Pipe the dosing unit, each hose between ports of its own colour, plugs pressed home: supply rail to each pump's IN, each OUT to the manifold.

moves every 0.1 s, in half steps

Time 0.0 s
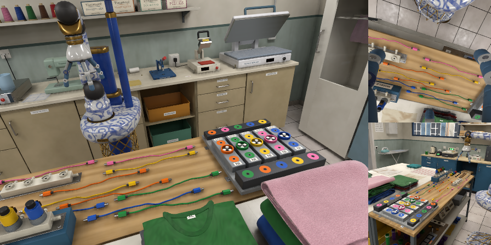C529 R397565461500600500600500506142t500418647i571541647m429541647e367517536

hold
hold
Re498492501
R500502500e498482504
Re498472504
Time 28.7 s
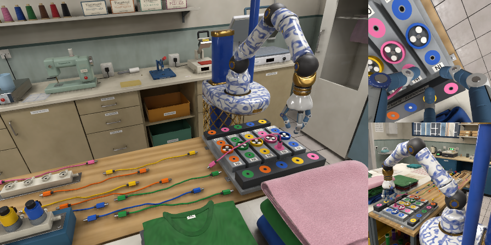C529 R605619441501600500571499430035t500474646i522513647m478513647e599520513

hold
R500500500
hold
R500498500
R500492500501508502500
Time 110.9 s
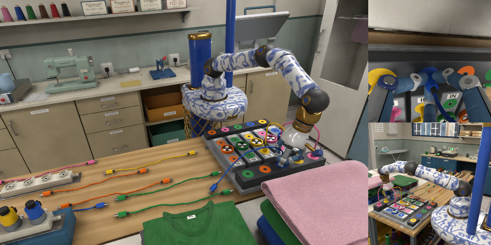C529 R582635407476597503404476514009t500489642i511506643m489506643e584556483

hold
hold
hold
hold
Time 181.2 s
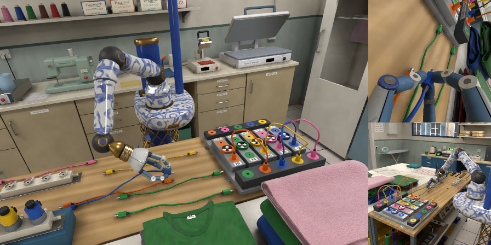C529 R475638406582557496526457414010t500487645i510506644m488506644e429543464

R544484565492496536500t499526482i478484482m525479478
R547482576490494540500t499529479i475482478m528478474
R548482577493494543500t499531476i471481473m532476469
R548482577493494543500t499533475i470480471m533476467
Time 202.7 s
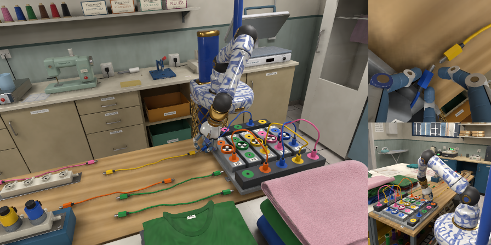C529 R513648455470594517436467570031t500477646i521512646m479512647e564538499

hold
R504502505502500499500t500501501i498499501m503499500
R504504505503500497500t500504500i496498500m505498500
R504504505t500504500i496498500
R505504503503498500500t500504500i495498500m505497500
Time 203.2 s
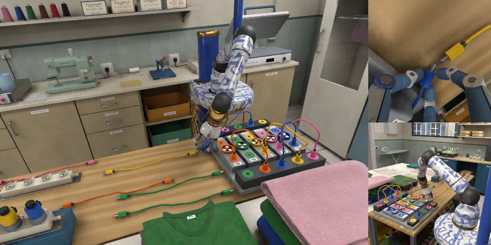C529 R513649456472594518436467570024t500481646i518510646m482511647e564538499

Rt500499501i496498500m500499500
R505504503t500500499i497498499m503497498
R507504505500498500500i498498498
Rm504497498
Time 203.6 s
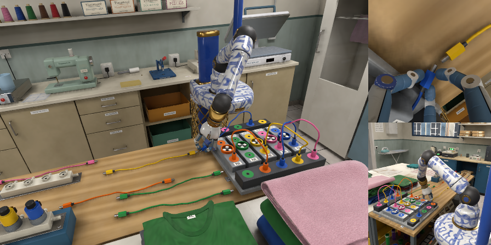C529 R513649456472594518436468570022t500482646i516510647m483510647e563539499

Rm503498499
R508498503
R508492503
R508484503
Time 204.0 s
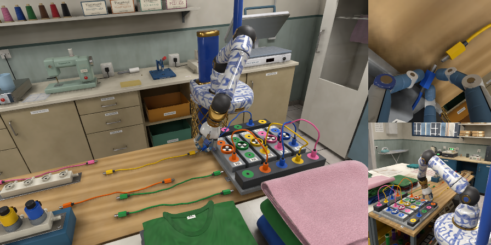C529 R513649456473594519437468570022t500482646i516510646m484510647e563538499

R508476503498496504500
R507474502495496510500t500501500i499498499m500498499
R508478501492496518500
R507484502487496525500
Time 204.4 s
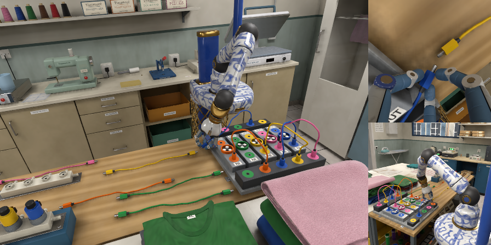C529 R514645456467593517438466571021t500481646i516509646m484509646e567536501

R504488502484496530500m500499500
R504490502483498533500
R504490502482498534500
R504492502481498533500
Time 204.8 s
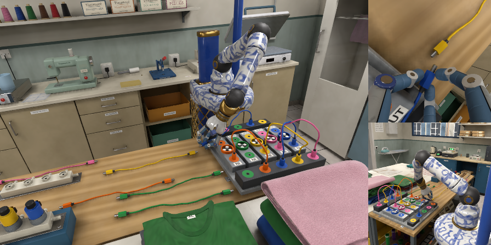C529 R514643456448585506446462575021t500481646i516509646m484509646e582538505

R503492500481498533500
R503492500482500534500
R503492500482500534500
R501492502482498531500
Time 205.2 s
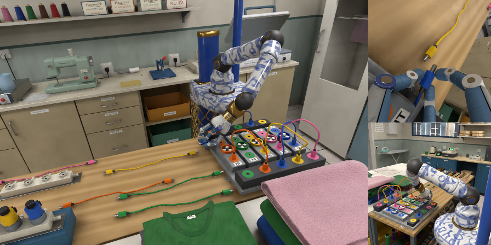C529 R514641456430571495455461580021t500481646i516509646m484509646e600548510

R501492502484498530500
R501494502488500523500
R500494500492500515500
R500496500495500507500
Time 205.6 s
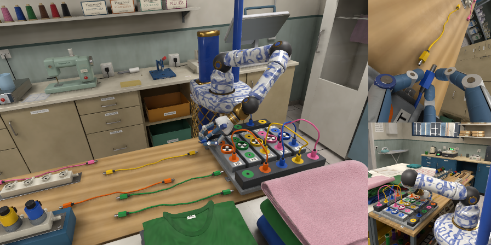C529 R514640456420558489460461583021t500481646i516509646m484509646e611560514

R500500500498500504500
R500500500
hold
Rt500502499i499500500
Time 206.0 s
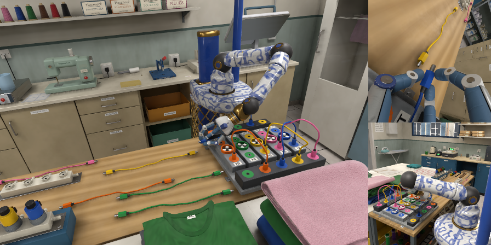C529 R513640456419557489461461584021t500482646i516508645m484509646e612561515

hold
hold
hold
Rt500502500i498500500m502498499
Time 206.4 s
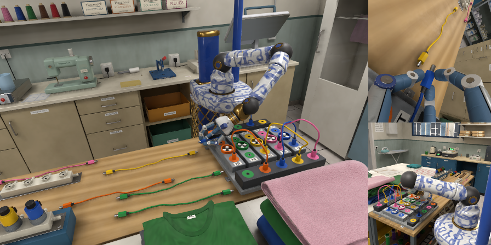C529 R513639456419557489461461584020t500482646i515508645m484510646e612561515

Rt500507497i492496496m509494495
Rt500513494i485492492m516490491
Rt500517491i481489488m521486487
Rt500520489i479487484m523485484
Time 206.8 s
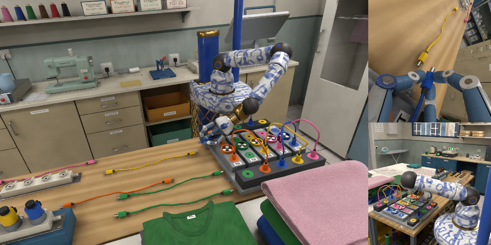C529 R513640456419557489461461584013t500485645i511508644m488508644e612561515

Rt500522486i476484480m525484481
hold
Rt500521487i476483480m524484482
hold
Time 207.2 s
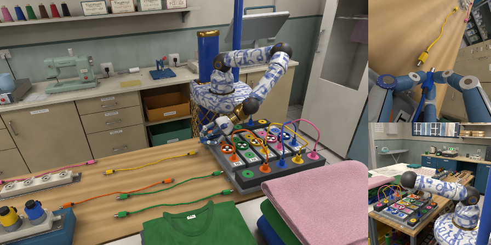C529 R514640456419557489461461584011t500486644i511508644m489508644e612561515

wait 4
Ri477482480m523483483
hold
hold
R500494500503496492500
R500486503508492482500i477481479
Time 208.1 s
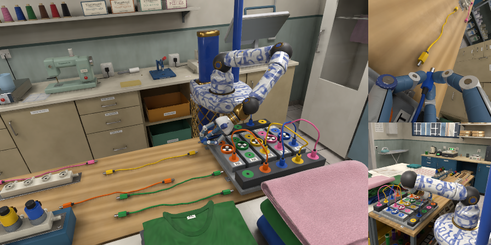C529 R514640456419557488461461583011t500486644i511507644m488508644e611559515

R498478504512486468500
R500470506519482457500t500522487i475480477m525483481
R500464506519476449500t500525484i472479472m528481477
R497462505519474446500t500528480i469477467m531479472
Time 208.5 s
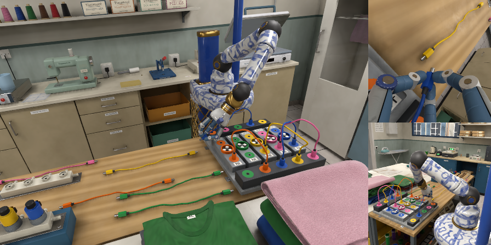C529 R514634457440579487440466572011t500486644i511507644m489508644e591533514

R497462505517472446500t500530479i467477465m532478470
R500462503514470446500
R505462503512470450500i468476465m532479471
R517466504510470454500
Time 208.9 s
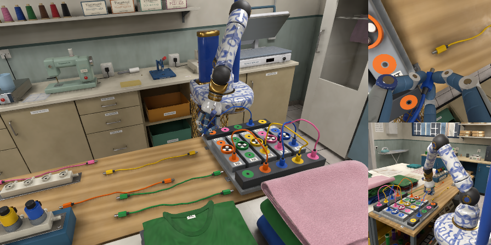C529 R515627458475596488417485554010t500486644i510507644m489507644e559514521

R541476507511470467500
R564484510510472478500
R584492512511472488500t500528481i470477468m529480475
R590496512510474494500t500525484i473478472m526482479
